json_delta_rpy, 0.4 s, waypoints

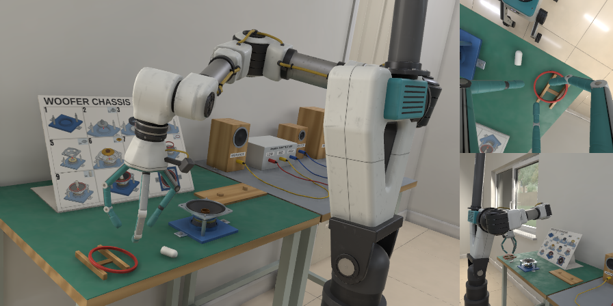R 365 266 58, 10 1 -99, 7 100 2, 58, tips 0 -34 181, 31 18 188, -32 18 189. Base. Camera -274 763 435, 63 -75 -23, -74 -66 12

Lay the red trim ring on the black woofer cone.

{"arm": {"position": {"x": -0.4, "y": 3.0, "z": -23.4}, "rotation": {"roll": 0.1, "pitch": -0.4, "yaw": 2.4}, "grip": 0.17, "thumb": {"thumb_x": 0.0, "thumb_y": 13.1, "thumb_z": -13.2}, "index": {"index_x": -12.4, "index_y": -7.0, "index_z": -20.4}, "middle": {"middle_x": 12.4, "middle_y": -7.0, "middle_z": -21.1}}}
